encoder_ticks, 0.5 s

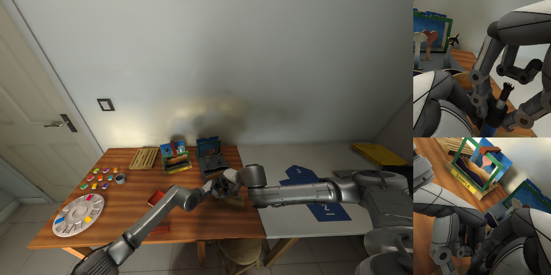R joints 38 64 -72 131 19 -60 68, 520 -196 116, 0 0 -100, 93 36 0, 13, tips 16 37 133, 26 66 135, 7 65 135, -11 43 69. L joints 28 13 -45 83 -134 35 -136, 522 -191 72, -20 -76 -62, -97 26 0, 3, tips 16 -37 134, 17 -65 135, 7 -47 70, -11 -45 62. Torso joints 792. Base. Camera 141 -19 726, 79 -16 -59, -19 -98 0
2481,2772,1229,3534,2263,1363,2821,13,16,37,133,26,66,135,7,65,135,-11,43,69,2368,2191,1537,2996,525,2442,503,3,16,-37,134,17,-65,135,7,-47,70,-11,-45,62,792,0,0,2048

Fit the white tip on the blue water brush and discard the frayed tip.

2807,2848,940,3447,2824,1783,2061,0,19,72,116,22,45,127,6,47,125,-11,44,63,2369,2191,1537,2997,526,2443,503,0,21,-77,113,25,-25,112,7,-48,67,-11,-47,60,791,0,0,2048
